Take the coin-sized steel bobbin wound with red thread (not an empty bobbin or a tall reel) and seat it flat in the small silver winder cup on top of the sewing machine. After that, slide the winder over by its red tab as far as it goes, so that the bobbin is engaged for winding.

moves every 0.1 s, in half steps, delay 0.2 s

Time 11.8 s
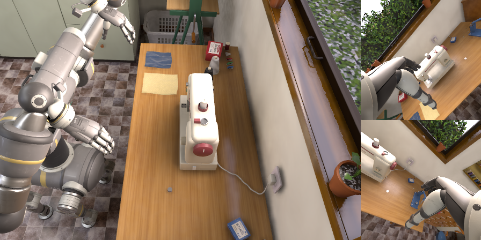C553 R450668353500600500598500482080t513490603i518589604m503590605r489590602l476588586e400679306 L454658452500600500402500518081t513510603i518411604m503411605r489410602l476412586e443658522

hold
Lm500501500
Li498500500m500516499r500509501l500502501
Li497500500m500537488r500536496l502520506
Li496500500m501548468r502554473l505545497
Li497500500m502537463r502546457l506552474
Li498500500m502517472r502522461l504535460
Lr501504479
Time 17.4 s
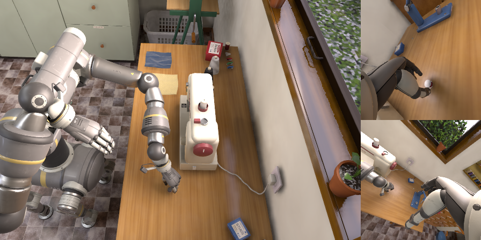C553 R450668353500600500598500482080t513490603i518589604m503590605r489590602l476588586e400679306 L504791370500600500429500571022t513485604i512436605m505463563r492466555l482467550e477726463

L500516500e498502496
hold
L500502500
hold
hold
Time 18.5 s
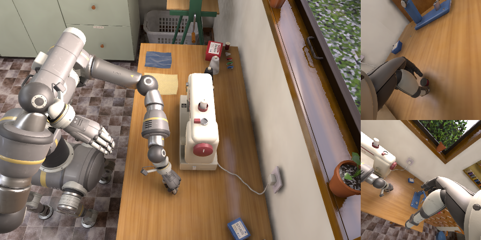C553 R450668353500600500598500482080t513490603i518589604m503590605r489590602l476588586e400679306 L504795370500600500429500571017t513480604i512439605m505463563r492466555l482467550e476728462

Lt500497500i500503500
Lt500496500i500503500
Li500503500
Lt500496500i500504500
Lt500496500
Lt500499500i500501500
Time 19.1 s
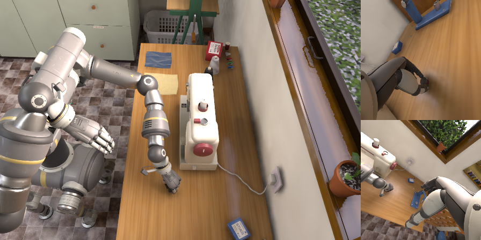C553 R450668353500600500598500482080t513490603i518589604m503590605r489590602l476588586e400679306 L504795370500600500429500571009t513475604i513444605m505463563r492466555l482467550e476728462

Lt500495498i501505498m500500498r500500499l501500498
Lt501492497i502508497m500500497r500500497
Li501508498
L500494500t501491498m500500497l501500498
L500480500m500500497r500500498
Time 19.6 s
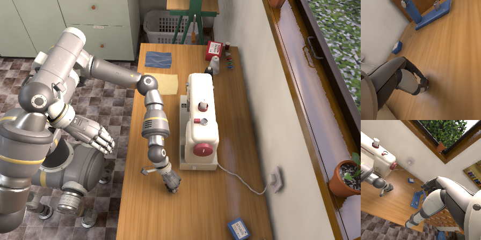C553 R450668353500600500598500482080t513490603i518589604m503590605r489590602l476588586e400679306 L504795370500600500429500571007t513474604i513446605m505463561r492466554l482467549e476728462

L502462504t501492498i501508498r500500498l500500498
L505446508500502500500m500500497r500500498l500500498
L507430512500506500500e509454519
L511410513500506500500m500500497r500500498l500500498e510442523
L513396515500506500500e508438525
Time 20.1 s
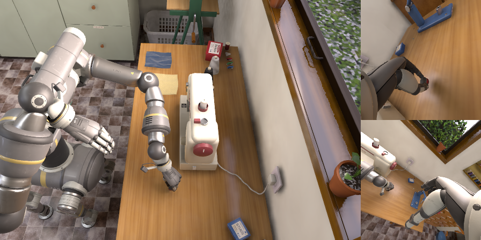C553 R450668353500600500598500482080t513490603i518589604m503590605r489590602l476588586e400679306 L504788371500600500430500571006t513473604i513446605m506463557r492466551l482467546e477724464

L513394517500508500500e506440528
L513394517500508500500m500499498r500499498l500499499e504442526
L513394519500506502500e502444522
L513392517500506502500e498446520
L513392517500508500500e495448516
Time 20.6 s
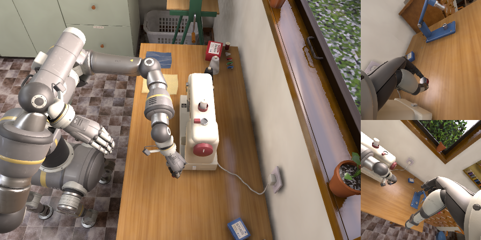C553 R450668353500600500598500482080t513490603i518589604m503590605r489590602l476588586e400679305 L507762375500600500434500576006t513473604i513446605m506463554r492466549l482467544e479708471

L513394517500508500500r500499499l500499499e495452514
L515394519500508500500e493454511
L516396521500508500500e493456509
L518396525500508500500e491458509
L529412540502506500500
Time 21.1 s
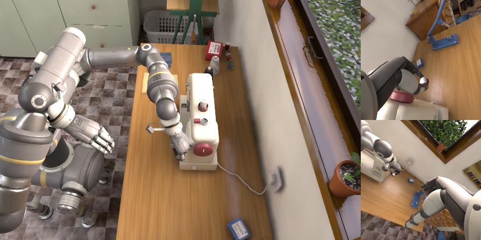C553 R450668353500600500598500482080t513490603i518589604m503590605r489590602l476588586e400679306 L511733380500600500440500580007t513473604i513446605m506462553r492465547l482465543e478695475

L549438561500508500500
L560468576500508500500
L566490583500506500500
L564500583500506500500
L560506580500506500500e499512534
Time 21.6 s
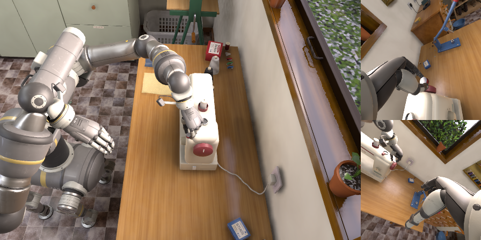C553 R450668353500600500598500482080t513490603i518589604m503590605r489590602l476588586e400679305 L521713393500600500446500584007t513473604i513446605m506462553r492465547l482465543e477689481

L551504568500506500500e498506526
L538502549
L522504528
L509502511
hold
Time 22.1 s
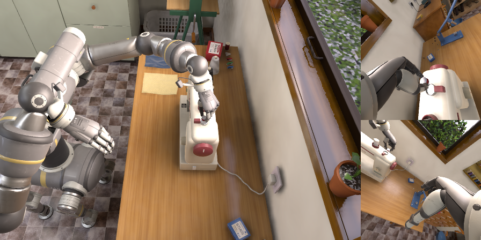C553 R450668353500600500598500482080t513490603i518589604m503590605r489590602l476588586e400679305 L535714412500600499450500587007t513473604i513446605m506462553r492465547l482465543e476693489

hold
hold
hold
L500500500
L500500500
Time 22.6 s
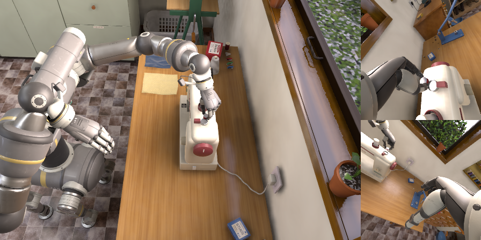C553 R450668353500600500598500482080t513490603i518589604m503590605r489590602l476588586e400679306 L536714413500600500450500586007t513473604i513446605m506462553r492465547l482465543e476693490

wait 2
L498512500
L496524500
L496528502
L498524500
L498520498
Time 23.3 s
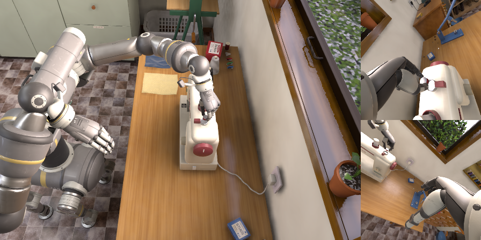C553 R450668353500600500598500482080t513490603i518589604m503590605r489590602l476588586e400679306 L536716413500600500450500586007t513473604i513446605m506462553r492465547l482465543e477694490

L500518500
L500516502
L500512500
L500512500
hold
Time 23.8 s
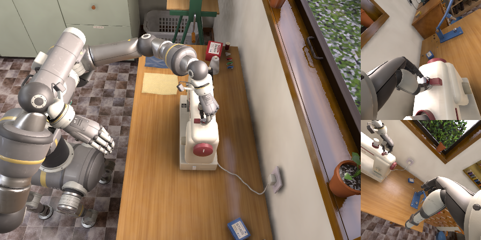C553 R450668353500600500598500482080t513490603i518589604m503590605r489590602l476588586e400679306 L536721413500600499450501586007t513473604i513446605m506462553r492465547l482465543e477697492

hold
hold
L502504500t501494499i501506499
L502500500t500498500i500502500
Lt499500500i500499500
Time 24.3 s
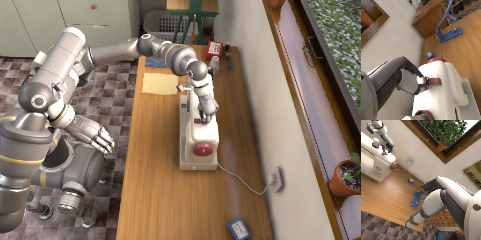C553 R450668353500600500598500482080t513490603i518589604m503590605r489590602l476588586e400679305 L535722413500600499450501586007t513473604i513446605m506462553r492465547l482465543e477697492

Lt500500499
Lt500500499i500499500
Lt500501500i500499500
Lt500503500i500497500
Lt500503500i500497500
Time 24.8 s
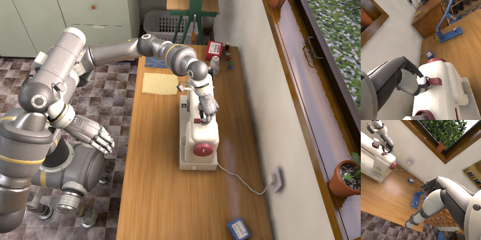C553 R450668353500600500598500482080t513490603i518589604m503590605r489590602l476588586e400679306 L536722413500600500450500586009t513475604i513445605m506462553r492465547l482465543e477697492

Lt500503500
Lt500503500m500501504r500502502l500500502
Li500499500m500502506r500501505l500501503
Lm500501507r500501504l501502505
L500498500m500500505r500500503
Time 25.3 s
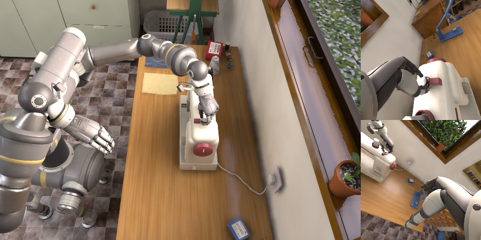C553 R450668353500600500598500482080t513490603i518589604m503590605r489590602l476588586e400679306 L536722413500600500450500586014t513479604i513442605m506462553r492465547l482465543e477697492

L500486500t500501500i500499500m500500504r499499503l500500502
L498474502r500500503l500500501
L491478515l500500501
L486492525r500500502l500501502
L490508523l500500501
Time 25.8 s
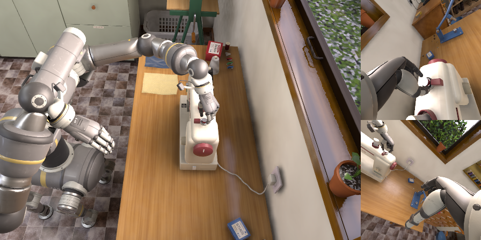C553 R450668353500600500598500482080t513490603i518589604m503590605r489590602l476588586e400679306 L536719413500600500450500586016t513480604i513440605m506464562r492466553l482467548e477696491

L495518510r500500501l500500501e497502516
L498522502
L498522502
L498530502
L498534502i501501501
